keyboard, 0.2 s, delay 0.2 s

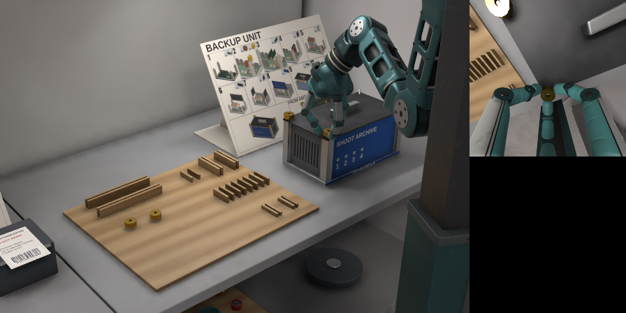R 209 673 1415, 1 100 0, 96 -1 -27, 24, tips 0 -20 151, 18 10 151, -17 10 151. Base. Camera 816, 0 46 89, 100 1 0

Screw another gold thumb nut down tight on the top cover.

> d1 e19 x19 thumb 0 3 -2 index -3 -2 -2 middle 4 -2 -3
